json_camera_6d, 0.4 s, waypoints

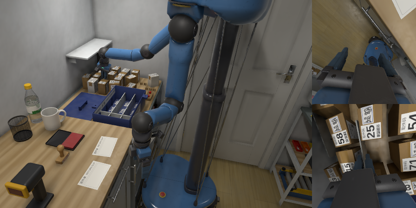R -397 -212 1675, -17 64 75, 95 31 -5, 12. L -63 255 899, -6 84 53, -38 -51 77, 94. Base. Camera 1639, 6 -84 -53
{"right": {"position": [-0.397, -0.212, 1.675], "rotation": [0.262, -0.701, 0.663, 0.951, 0.306, -0.052], "gripper": 0.012}, "left": {"position": [-0.063, 0.255, 0.899], "rotation": [-0.924, 0.156, -0.350, -0.378, -0.514, 0.770], "gripper": 0.094}, "base": [0.000, 0.000, 0.000]}

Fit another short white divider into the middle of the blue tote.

{"right": {"position": [-0.401, -0.198, 1.690], "rotation": [0.263, -0.702, 0.661, 0.950, 0.310, -0.049], "gripper": 0.012}, "left": {"position": [-0.063, 0.255, 0.899], "rotation": [-0.924, 0.156, -0.350, -0.378, -0.514, 0.770], "gripper": 0.094}, "base": [0.000, 0.000, 0.000]}
